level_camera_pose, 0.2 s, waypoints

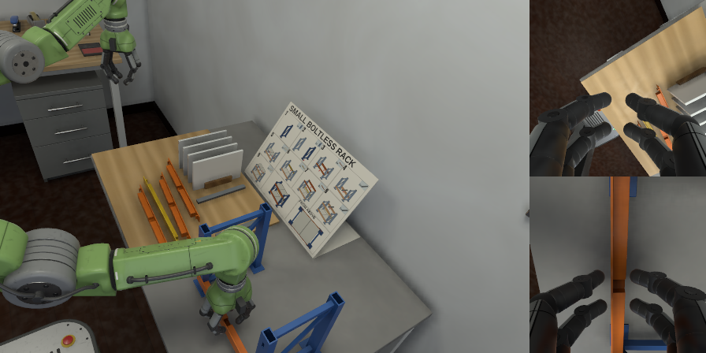R 20 802 419, 1 100 0, 83 -1 56, 26, tips 18 -21 146, 18 21 146, -18 21 146, -18 -20 146. L -364 572 1051, 0 100 0, 100 0 -3, 14, tips 18 15 147, 18 -15 147, -18 -14 147, -18 15 146. Base. Camera 872, 9 65 75, 99 -13 0
R505701355501600500583499556026t500500500i500500500m500500500r500500500 L409643513500600500600500497014t500500500i500500500m500500500r500500500 B500500500

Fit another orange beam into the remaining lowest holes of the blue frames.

R503699355500600500577500563026
